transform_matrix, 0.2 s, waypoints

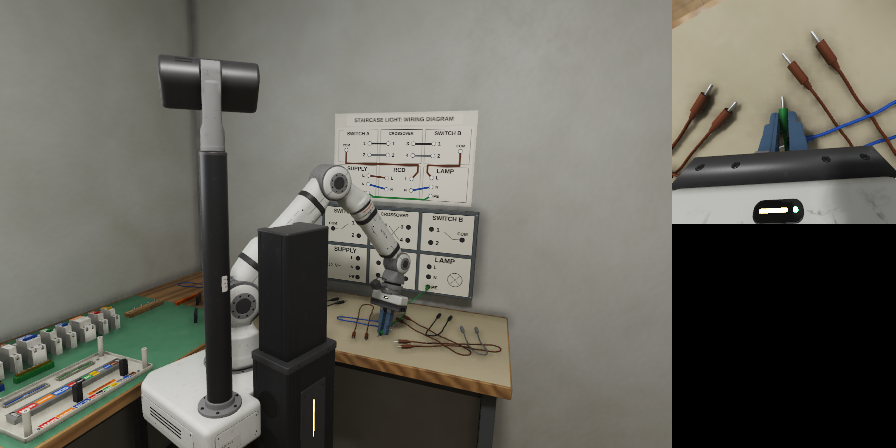R -114 -446 14, 2 28 -96, 100 -6 0, 10. Base. Camera -730 605 556, 61 -78 -16, -79 -62 2
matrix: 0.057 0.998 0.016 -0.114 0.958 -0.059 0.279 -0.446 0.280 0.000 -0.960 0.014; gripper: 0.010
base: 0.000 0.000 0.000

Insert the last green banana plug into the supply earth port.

matrix: 0.056 0.998 0.019 -0.114 0.958 -0.059 0.282 -0.446 0.282 0.002 -0.959 0.013; gripper: 0.000
